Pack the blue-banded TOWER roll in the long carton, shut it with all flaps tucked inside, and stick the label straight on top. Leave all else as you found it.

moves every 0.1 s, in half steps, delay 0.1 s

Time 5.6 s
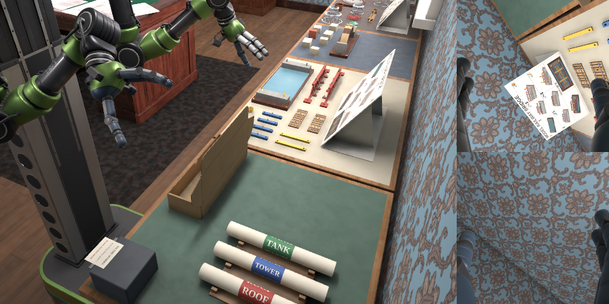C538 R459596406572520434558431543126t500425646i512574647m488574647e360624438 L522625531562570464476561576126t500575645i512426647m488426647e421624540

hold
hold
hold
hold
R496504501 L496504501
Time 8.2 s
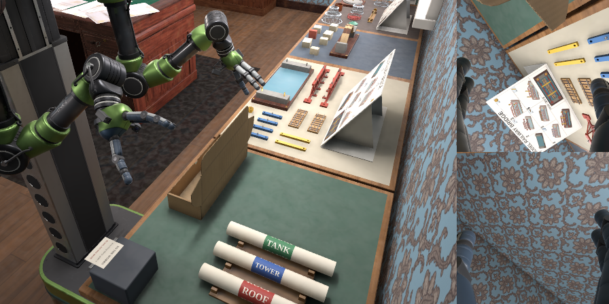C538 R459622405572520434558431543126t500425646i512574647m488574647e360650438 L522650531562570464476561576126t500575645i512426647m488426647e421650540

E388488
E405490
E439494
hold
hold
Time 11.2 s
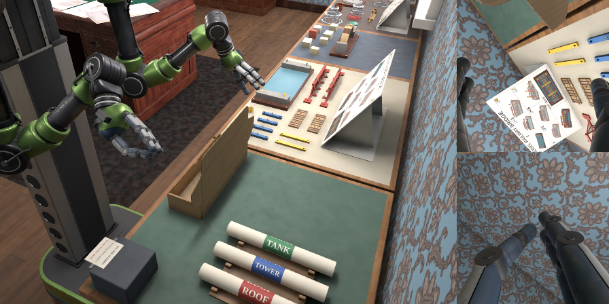C538 R459621405572520434558431543003t500494649i512515657m488515657e360650438 L522650530562570464476561576126t500575645i512426647m488426647e421650540

Rt500487498
Rt500484499
Rt500481500
R502506504502496504500t500479500 L494500501503506501500t500492500i500509500m500509500
R510518511503486510500t500478498 L488502503505514502500t500488500i500512500m500512500
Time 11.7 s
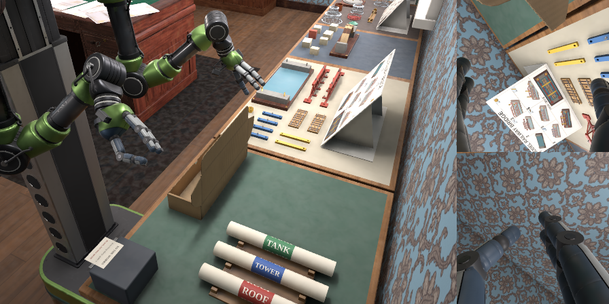C538 R459621405572520434558431543024t500474648i512515657m488515657e360650438 L522650530562570464476561576126t500575645i512426647m488426647e421650540

R522534518502474519500t500482498 L478504506509528505500t500488500i500511500m500511500
R534550524501464530500 L470506508512540507500t500489499i500511499m500511499
R548558526500458538500 L464508508516550510500t500489500i500511500m500511500
R558560523498458543500 L461510507517554512500t500489500i500511500m500511500
R565558520498460547500 L461510507519556511500t500488500i500512500m500512500
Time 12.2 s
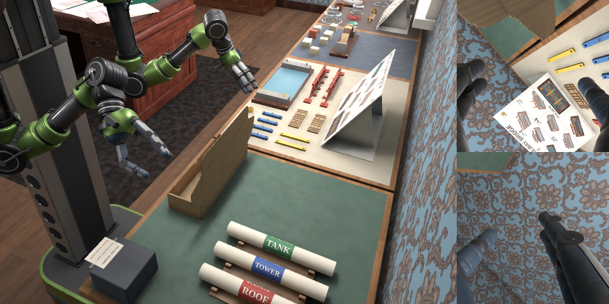C538 R464629409579531447559439553047t500451646i512515657m488515657e360650439 L518651531552574457489555583098t500558645i512443647m488443647e420650540

R572556516496462553500 L460512508519558511500t500488500i500512500m500512500
R587552505497464559500 L460510510520558510500t500497500i500502500m500502500
R611546487495464564500 L460510510521558512500t500486499i500511500m500511500
R633536467497468568500 L461510507519554513500t500499500i500501500m500501500
R647530451499470567500 L463510507519552511500t500486498i500512499m500512499
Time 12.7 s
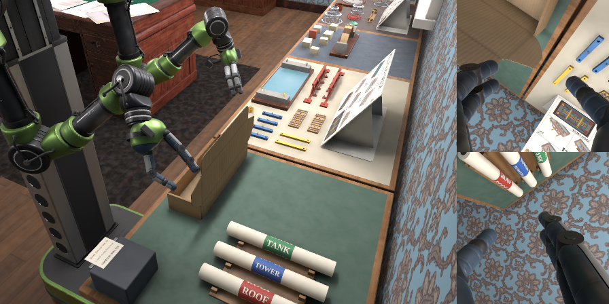C538 R480641412574559467561463570048t500450646i512515657m488515657e378650440 L509654533527583452520544588073t500545646i512455647m488455647e421650540

R653528440503474567500 L465510506519550511500t500502500i500500499m500500499
R650534434508474567500 L462510505519550511500i500499500m500499500
R638550436512474558500 L461510506519554513500
R616578442517472541500 L456512506522558514500
R591610454521472521500 L456512506522560514500
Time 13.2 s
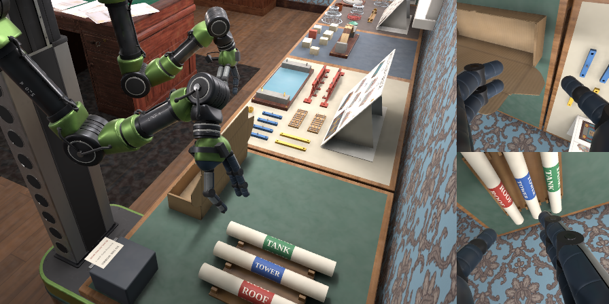C538 R510649401544588480558489581048t500450646i512515657m488515657e418636435 L502656534504591458547536581065t500541645i512459646m488459646e422650540

R569636463522474505500 L456510506521556512500
R547640473521478499500 L461508503519550511500
R529628482518484496500 L470506503515540508500
R515594490513490496500 L479504501510528506500
R505556497
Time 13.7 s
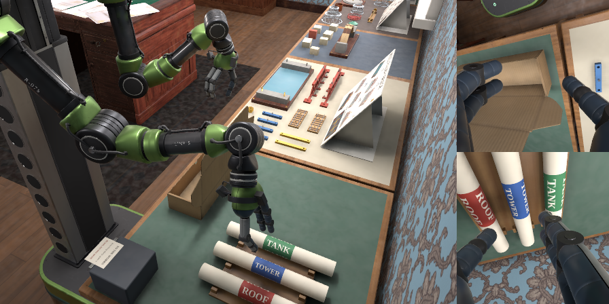C538 R524673394537593500544482588048t500450646i512515657m488515657e428629428 L494659535483595474571530563066t500542645i512459647m488459647e420650540

L494502501504506503500
R498508501 L496500502
hold
hold
R502516495
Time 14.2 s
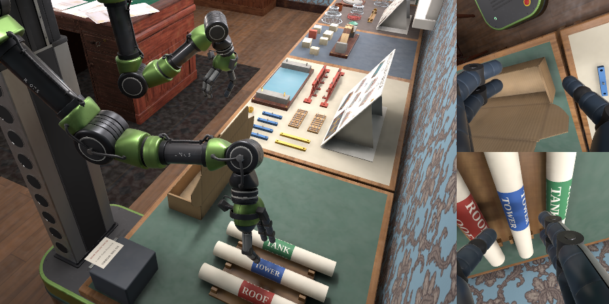C538 R526681394538592504542479588048t500450646i512515657m488515657e427629427 L493659536479595478575530559066t500542645i512459647m488459647e420650540

R505536491
R508558489
R510570489
R511568490
R510562493
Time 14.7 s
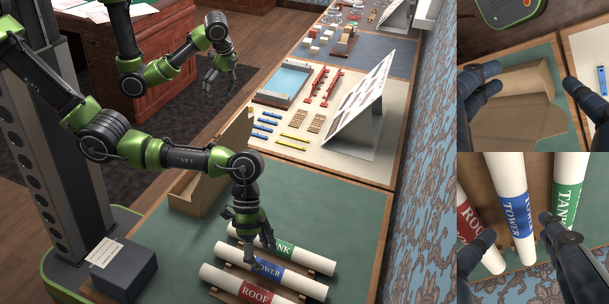C538 R527688392538592504542479588048t500450646i512515657m488515657e429627426 L493659536479595478575530559066t500542645i512459647m488459647e420650540

R507552497
R505544497
R504532498
R502524499
R499514498
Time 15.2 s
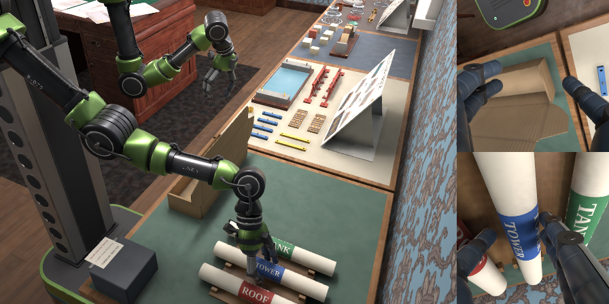C538 R529699391538592504542479588048t500450646i512515657m488515657e433623424 L493659536479595478575530559066t500542645i512459647m488459647e420650540

hold
hold
hold
hold
R498498501
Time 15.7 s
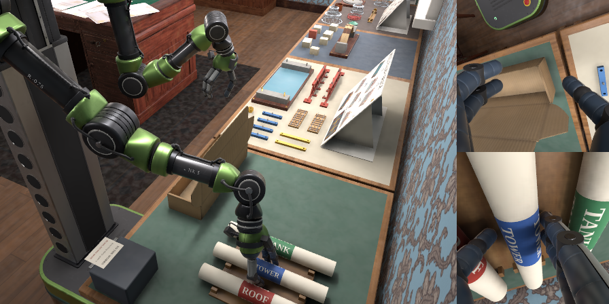C538 R529701391538592504542479588048t500450646i512515657m488515657e434622424 L493659536479595478575530559066t500542645i512459647m488459647e420650540

hold
Rt500515500
Rt500514500
Rt500514500
Rt500511500
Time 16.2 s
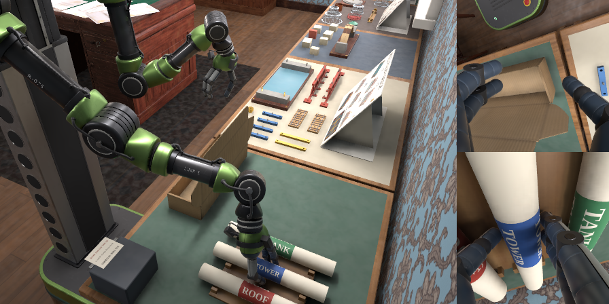C538 R529701391538592504542479588042t500456646i512515657m488515657e435622424 L493659536479595478575530559066t500542645i512459647m488459647e420650540

Rt500512499
Rt500513499
Rt500514498
Rt500514497
Rt500514497
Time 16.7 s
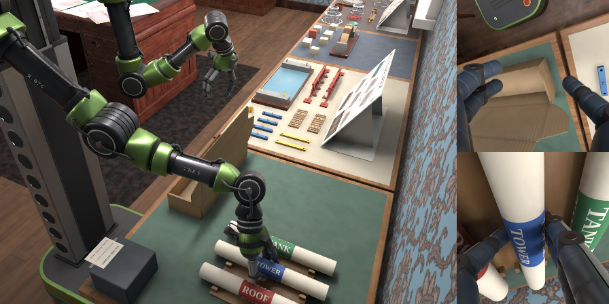C538 R529701391538592504542479588032t500468646i512518657m488519657e435622424 L493659536479595478575530559066t500542645i512459647m488459647e420650540

Rt500514496
hold
hold
hold
R495490503
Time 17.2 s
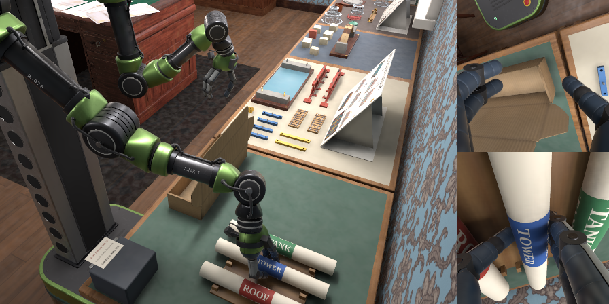C538 R529701391538592504542479588031t500473645i512521657m488522657e435622424 L493659536479595478575530559066t500542645i512459647m488459647e420650540

R495480503
R495458503
R497434499
R499412498
R499398498498498501500
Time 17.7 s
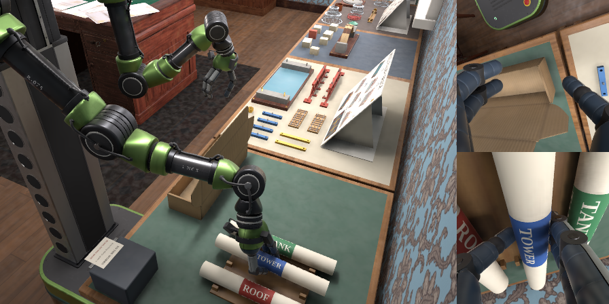C538 R529696391538592504542479588031t500474645i512522657m488522658e432624425 L493659536479595478575530559066t500542645i512459647m488459647e420650540

R497396504491490500500
R496398511483478497500
R493402523475470494500
R491406531472468493500
R488408544471466494500
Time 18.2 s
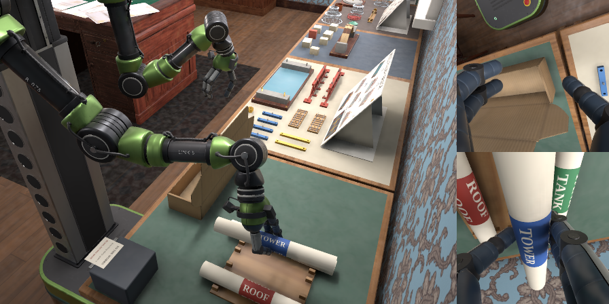C538 R529677392539592501534485593031t500474645i512522657m488523658e429628427 L493659536479595478575530559066t500542645i512459647m488459647e420650540

R486414549472468493500
R484428550475470494500
R485444543480476496500
R489466528
R494482514493492499500
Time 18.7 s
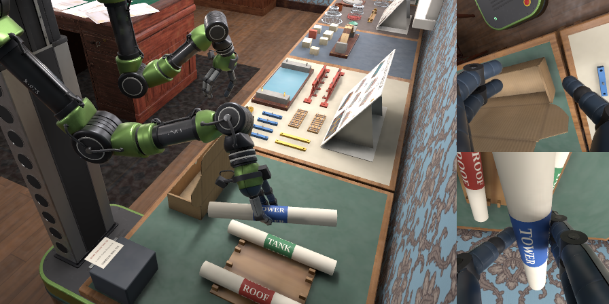C538 R527661401544590493513502599031t500474645i512522657m488523658e422634433 L493659536479595478575530559066t500542645i512459647m488459647e420650540

hold
hold
hold
R495482513499492498500
R493464528496484497500
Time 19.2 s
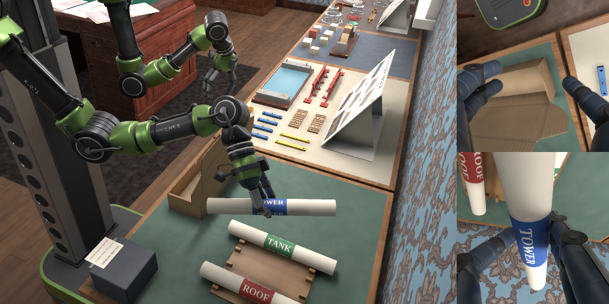C538 R526659403544589491509505599031t500474645i512522657m488523658e421634434 L493659536479595478575530559066t500542645i512459647m488459647e420650540

R490442549492472497500
R486426564488462494500
R483422575488456494500
R478424579488454494500
R472432580487454495500
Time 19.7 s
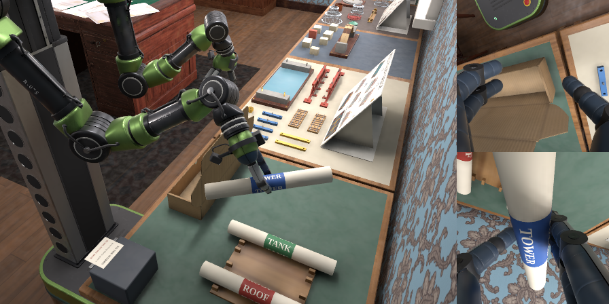C538 R525647414548588496488511599031t500474645i512522658m488523658e418636437 L493659536479595478575530559066t500542645i512459647m488459647e420650540

R467444580487454495500
R463458580487452495500
R458472578489452496500
R452480581488452499500
R445486580490452503500
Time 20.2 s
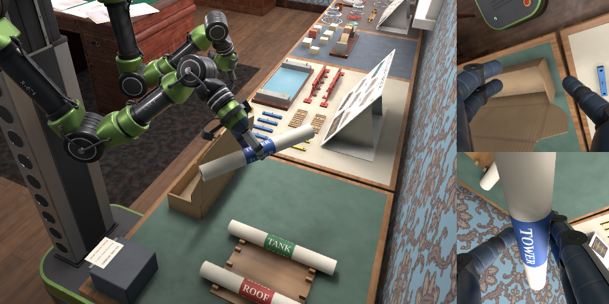C538 R518637430550586504458520588031t500474645i512522658m488523658e412640441 L493659536479595478575530559066t500542645i512459647m488459647e420650540

R440488584489452505500
R434490585489452505500
R431492587489452505500
R429494587489454505500
R429494587489452505500
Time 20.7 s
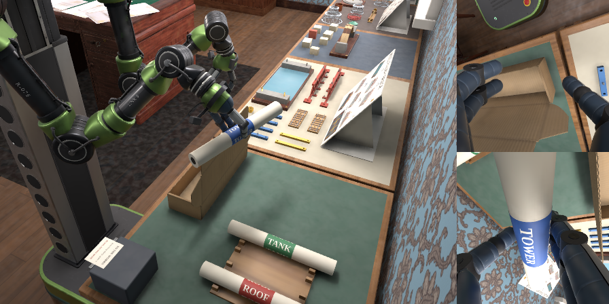C538 R506636447545589513431525568031t500475645i512522658m488523658e403644444 L493659536479595478575530559066t500542645i512459647m488459647e420650540

R427496588490454507500
R428500590493458508500
R426508591495466509500
R425528594501476511500
R426552591504488513500
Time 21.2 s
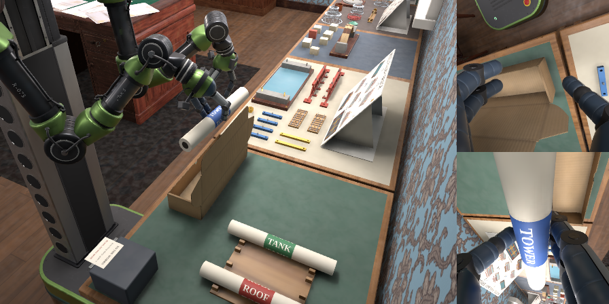C538 R493636463537591518415525546031t500475645i512522658m488523658e395646446 L493659536479595478575530559066t500542645i512459647m488459647e420650540

R433580583507496514500
R445600571508498516500
R467618547509500518500
R488630526510500520500
R505638506510500520500
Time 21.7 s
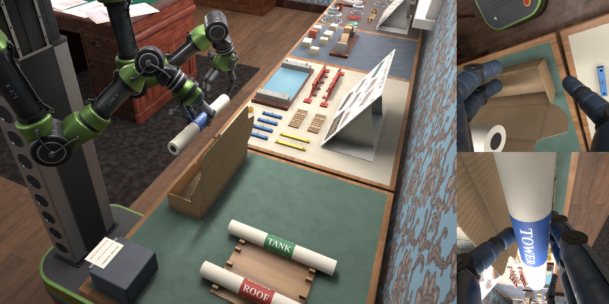C538 R481654480525594524410514542031t500475645i512522658m488523658e384649446 L493659536479595478575530559066t500542645i512459647m488459647e420650540

R513638494509500518500
R516620488509500514500
R515594484507500510500
R510558489
hold
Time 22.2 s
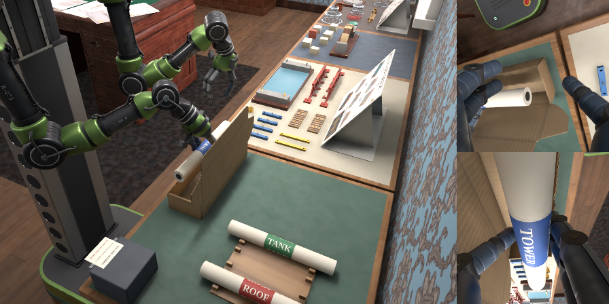C538 R484678479514595529409501542031t500475645i512522658m488523658e381649444 L493659536479595478575530559066t500542645i512459647m488459647e420650540

hold
R497502499500500500500
R497500499
hold
R497504499
R497516499
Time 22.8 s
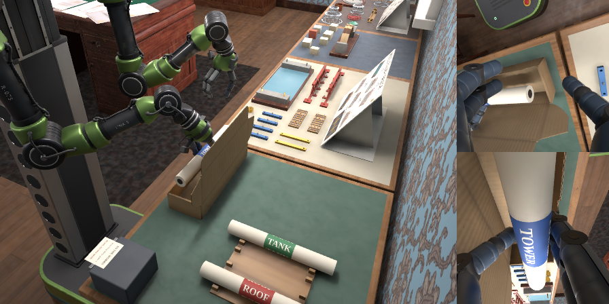C538 R484681479514595530409500542031t500475645i512522658m488523658e381649444 L493659536479595478575530559066t500542645i512459647m488459647e420650540

R497532499
R499546498
R500556500
R499562498
R497560499
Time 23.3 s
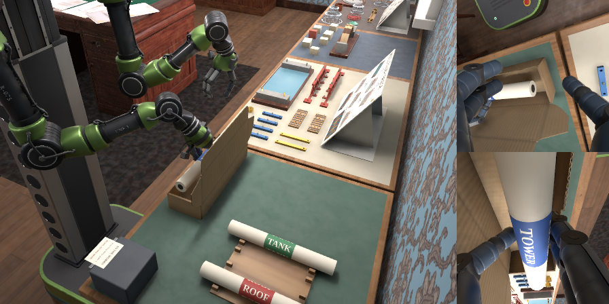C538 R484687479514595530409500542031t500475645i512522658m488523658e380649443 L493659536479595478575530559066t500542645i512459647m488459647e420650540

R497550499
R498540501
R500534500
R499530498
R499526498
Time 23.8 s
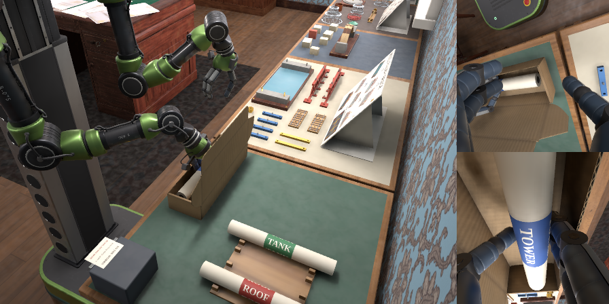C538 R484698479514595530409500542031t500475645i512522658m488523658e379650443 L493659536479595478575530559066t500542645i512459647m488459647e420650540

R497518499
hold
hold
hold
hold
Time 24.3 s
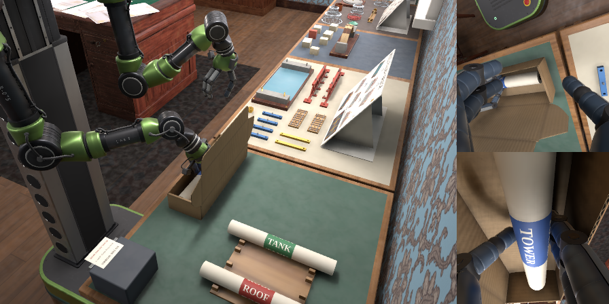C538 R484701479514595530409500542031t500475645i512522658m488523658e378650443 L493659536479595478575530559066t500542645i512459647m488459647e420650540

Rt500489500i500499500m500499500
Rt500489501i500499500m500499500
Rt500488501i500499500m500499500
Rt500489500i500501500m500501500
Rt500496500m500501500
Rt500500499
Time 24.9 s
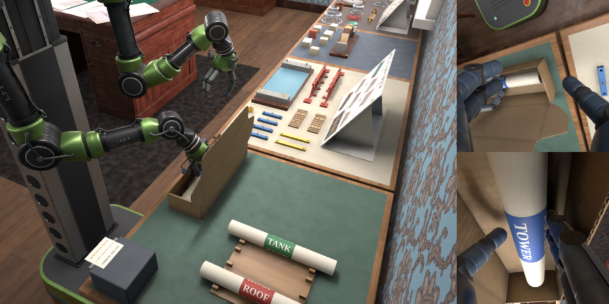C538 R484701479514595530409500542044t500461645i512522658m488522658e378650443 L493659536479595478575530559066t500542645i512459647m488459647e420650540

Rt500503500
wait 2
R498488501
R498472501
R496452502
R491434500
